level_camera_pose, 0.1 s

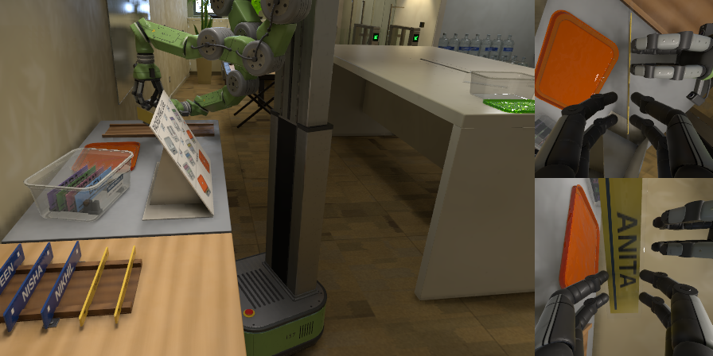R -456 434 1538, -74 0 -68, 0 -100 0, 42, tips 18 -28 147, 18 30 147, -18 30 147, -18 -31 147. L -426 372 1469, 0 100 0, 75 0 66, 17, tips 19 17 147, 18 -17 147, -18 -16 147, -18 17 147. Base. Camera 1410, 1 41 91, 100 -3 0
R386609635426500432500400500042t500500500i500500500m500500500r500500500 L394593617500600500575500566017t500500500i500500500m500500500r500500500 B500500500

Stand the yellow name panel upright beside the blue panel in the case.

R386609634426500432499400500028t500518494i500474492m500475492r500526492 L395594619500600500574500568018
